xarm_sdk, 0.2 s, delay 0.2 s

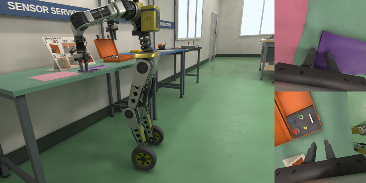R 349 -241 1048, -5 -21 -98, -97 25 0, 25. L 387 232 833, -1 -4 -100, -24 -97 4, 33. Base. Camera -378 1313 1011, 31 -91 -28, -95 -30 -5
right.set_servo_cartesian([349.0, -241.4, 1047.6, -179.8, -12.6, -104.8])
right.set_gripper_position(192)
left.set_servo_cartesian([387.1, 232.3, 833.1, 177.4, 0.0, -14.1])
left.set_gripper_position(258)
base.move(0.0, 0.0, 0.0)

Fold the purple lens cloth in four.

right.set_servo_cartesian([349.9, -241.2, 1047.4, -179.8, -12.7, -104.8])
left.set_servo_cartesian([384.0, 222.4, 830.2, 176.3, 0.0, -14.1])
left.set_gripper_position(112)
